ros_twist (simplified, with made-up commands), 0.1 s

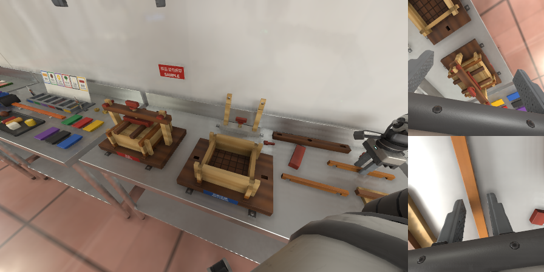R 152 -739 23, 0 0 -100, 71 -70 0, 30. L 402 -38 504, 0 0 -100, 0 100 0, 110. Base. Head -25 42. Camera 116 -36 489, 67 -32 -67, -42 -91 0

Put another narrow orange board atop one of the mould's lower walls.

right_twist: {linear: {x: 0.003, y: 0.000, z: -0.008}, angular: {x: 0.00, y: 0.00, z: 0.00}}
right_gripper: {position: 0.030}
left_twist: {linear: {x: 0.000, y: 0.000, z: 0.000}, angular: {x: 0.00, y: 0.00, z: 0.00}}
left_gripper: {position: 0.110}
cmd_vel: {linear: {x: 0.000, y: 0.000}, angular: {z: 0.00}}
head: {pan: 0.00, tilt: 0.00}
